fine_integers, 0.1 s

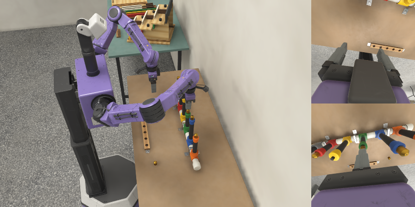R 515 -195 1038, 0 0 -100, -13 -99 0, 0. L 380 65 1020, 0 0 -100, -13 -99 0, 94. Base. Camera 93 -1251 2146, 16 71 -69, 97 -26 -4
51511,-19523,103792,31331,-2063,-19,0,37985,6507,101957,31339,-2061,-1,9352,0,0,0

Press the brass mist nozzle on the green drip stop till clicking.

51531,-19525,102752,31329,-2067,-34,0,37984,6505,101953,31341,-2062,-1,9352,-2,1,-3
